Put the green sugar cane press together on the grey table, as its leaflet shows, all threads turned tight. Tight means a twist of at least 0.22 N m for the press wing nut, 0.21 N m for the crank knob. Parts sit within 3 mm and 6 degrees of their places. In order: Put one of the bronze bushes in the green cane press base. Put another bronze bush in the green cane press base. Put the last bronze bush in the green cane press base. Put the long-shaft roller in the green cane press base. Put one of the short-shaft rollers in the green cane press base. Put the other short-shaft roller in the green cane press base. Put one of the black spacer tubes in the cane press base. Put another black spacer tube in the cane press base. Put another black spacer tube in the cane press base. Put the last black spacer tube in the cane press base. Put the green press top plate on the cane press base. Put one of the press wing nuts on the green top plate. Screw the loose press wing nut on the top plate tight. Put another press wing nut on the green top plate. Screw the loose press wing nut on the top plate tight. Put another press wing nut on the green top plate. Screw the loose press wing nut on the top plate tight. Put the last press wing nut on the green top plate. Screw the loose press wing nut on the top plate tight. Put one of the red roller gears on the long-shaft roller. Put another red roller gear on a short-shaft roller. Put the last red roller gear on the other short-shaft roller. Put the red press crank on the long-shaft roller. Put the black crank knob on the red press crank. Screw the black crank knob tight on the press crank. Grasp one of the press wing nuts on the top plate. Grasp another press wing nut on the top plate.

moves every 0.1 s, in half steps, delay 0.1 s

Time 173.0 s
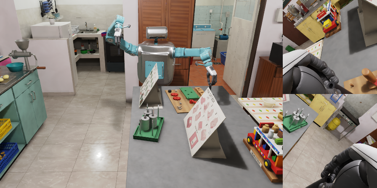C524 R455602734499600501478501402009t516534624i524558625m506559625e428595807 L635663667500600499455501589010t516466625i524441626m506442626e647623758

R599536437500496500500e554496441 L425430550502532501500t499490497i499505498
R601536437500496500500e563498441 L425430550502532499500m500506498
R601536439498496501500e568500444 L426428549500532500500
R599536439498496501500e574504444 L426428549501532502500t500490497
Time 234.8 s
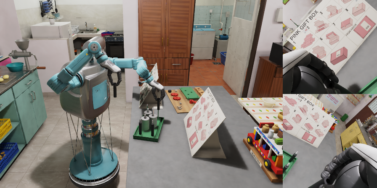C524 R461617547500600500590500457010t515532624i523557625m506556625e385613540 L528669602505600499403505524009t515464625i524441626m507441626e494627682

L500564500
L500554500
L499542498
L499528498498500499500
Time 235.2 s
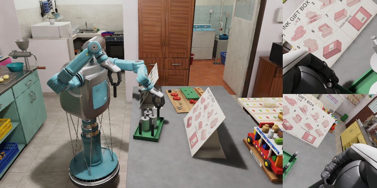C524 R461617547500600500590500457010t515532624i523557625m506556625e385613540 L528683602505600499403505524009t515464625i524441626m507441626e495634682

L500518500t501492498i499504498m500504498
L500508500500500500500t500497499i500501499m500502499
Lt500501500i500499500m500499500
Lt500501500i500499500m500499500
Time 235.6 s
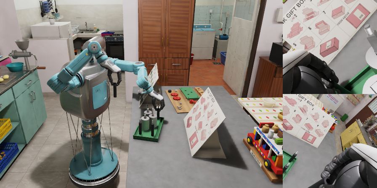C524 R461617547500600500590500457010t515532624i523557625m506556625e385613540 L528687602505600499403505524010t515465625i524441625m507440626e495637682

Lt500502500i500498501m500498500
L500500500t500502500i500497500m500498500
Lt501506500i500494500m500494500
Lt501507500i500493500m500493500
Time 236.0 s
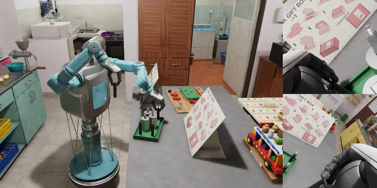C524 R461617547500600500590500457010t515532624i523557625m506556625e385613540 L528687602505600499403505524014t515467625i524438626m507438626e495637682

Li500495500
Lm500498500
hold
hold
